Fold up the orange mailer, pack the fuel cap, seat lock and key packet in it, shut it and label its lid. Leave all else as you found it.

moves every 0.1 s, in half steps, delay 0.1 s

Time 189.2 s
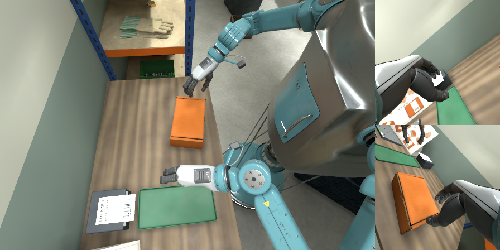C560 R511634367488599492420485442050t515514624i521579625m504580625e574609445 L493630278454589505589545507051t515486624i521420626m504420625e575610214

R484504521520458495500 L435514443488490534500
R483506519521456496500 L425534464492494532500e502536523
R481508518520454498500 L449532485495496521500
R483508519520452498500 L480514497
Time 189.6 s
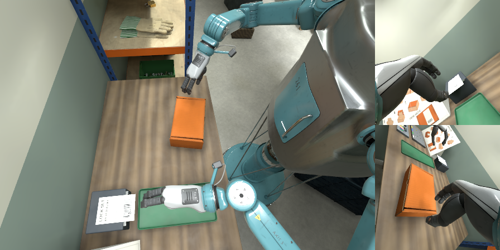C560 R508634372491600504442498418050t515514624i521579625m504580625e568602446 L480631264435576493575565508051t515486624i521420626m504420625e578612214

R485508519521452496500
R485508517520456498500
R488506511513472499500
hold
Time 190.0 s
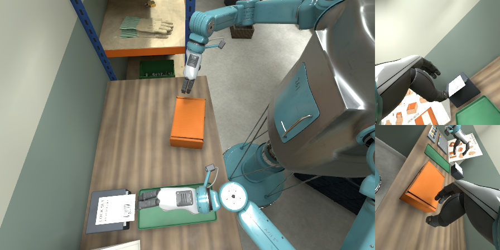C560 R504636377490598515473512404051t515514624i521579625m504580625e562598442 L477633264432573492573568508051t515486624i521420626m504420625e578614216

hold
R500500500500500500500
L500500500
hold
